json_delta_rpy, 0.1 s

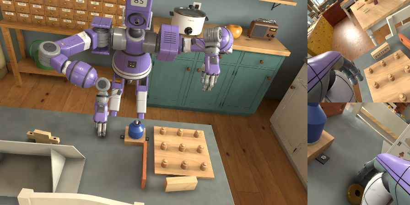R 507 -120 17, -1 -1 -100, 100 0 -1, 56, tips 15 12 124, 24 82 125, 6 82 125, -10 41 66. L 460 331 306, 0 0 -100, -100 -9 0, 46, tips 15 -16 125, 24 -77 126, 7 -77 126, -10 -40 66. Base. Camera 1346 -18 888, -77 12 -62, 3 99 14

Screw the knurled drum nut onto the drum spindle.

{"right": {"grip": 0.56, "thumb": {"thumb_x": 0.0, "thumb_y": 3.0, "thumb_z": 0.0}, "index": {"index_x": 0.0, "index_y": -2.6, "index_z": 0.0}, "middle": {"middle_x": 0.0, "middle_y": -2.5, "middle_z": 0.0}}}
